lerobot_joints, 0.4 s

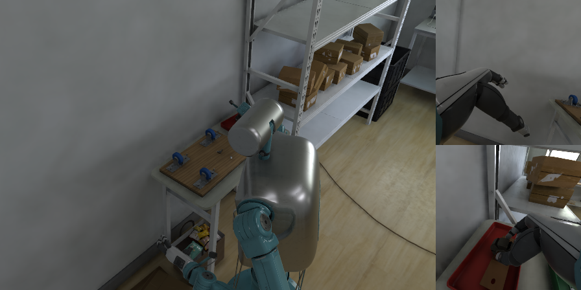R joints 2 52 34 63 8 -58 103, 314 -841 71, 46 -29 -84, -54 -84 0, 23, tips 15 20 125, 15 73 125, 7 44 73. L joints -31 32 9 135 90 -21 -8, 362 183 162, 33 -82 -47, -91 -13 -40, 96, tips 15 12 123, 21 -106 124, 4 -106 125. Torso joints 265. Base. Camera 12 957 1316, 19 -76 -63, -97 -24 0
{"right_j1.pos": 1.6, "right_j2.pos": 51.6, "right_j3.pos": 34.2, "right_j4.pos": 62.5, "right_j5.pos": 8.0, "right_j6.pos": -58.5, "right_j7.pos": 102.9, "right_grip.pos": 24, "right_thumb_x.pos": 14.6, "right_thumb_y.pos": 20.1, "right_thumb_z.pos": 124.6, "right_index_x.pos": 15.2, "right_index_y.pos": 73.0, "right_index_z.pos": 125.5, "right_middle_x.pos": 6.5, "right_middle_y.pos": 43.5, "right_middle_z.pos": 73.4, "left_j1.pos": -31.1, "left_j2.pos": 32.5, "left_j3.pos": 8.5, "left_j4.pos": 135.3, "left_j5.pos": 90.2, "left_j6.pos": -21.2, "left_j7.pos": -8.0, "left_grip.pos": 100, "left_thumb_x.pos": 15.1, "left_thumb_y.pos": 11.9, "left_thumb_z.pos": 123.1, "left_index_x.pos": 21.2, "left_index_y.pos": -105.6, "left_index_z.pos": 124.3, "left_middle_x.pos": 4.1, "left_middle_y.pos": -106.2, "left_middle_z.pos": 125.3, "t1.pos": 265.1, "forward.pos": 0.0, "left.pos": 0.0, "turn_left.pos": 0.0}

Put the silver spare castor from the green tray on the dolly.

{"right_j1.pos": -3.4, "right_j2.pos": 52.7, "right_j3.pos": 37.7, "right_j4.pos": 68.6, "right_j5.pos": 10.8, "right_j6.pos": -62.8, "right_j7.pos": 102.4, "right_grip.pos": 24, "right_thumb_x.pos": 14.8, "right_thumb_y.pos": 20.3, "right_thumb_z.pos": 124.7, "right_index_x.pos": 15.4, "right_index_y.pos": 73.2, "right_index_z.pos": 125.9, "right_middle_x.pos": 6.5, "right_middle_y.pos": 43.7, "right_middle_z.pos": 73.8, "left_j1.pos": -31.1, "left_j2.pos": 32.4, "left_j3.pos": 8.4, "left_j4.pos": 135.2, "left_j5.pos": 90.5, "left_j6.pos": -21.2, "left_j7.pos": -8.4, "left_grip.pos": 100, "left_thumb_x.pos": 15.1, "left_thumb_y.pos": 11.9, "left_thumb_z.pos": 123.1, "left_index_x.pos": 21.2, "left_index_y.pos": -105.6, "left_index_z.pos": 124.3, "left_middle_x.pos": 4.1, "left_middle_y.pos": -106.1, "left_middle_z.pos": 125.3, "t1.pos": 266.0, "forward.pos": 0.0, "left.pos": 0.0, "turn_left.pos": 0.0}
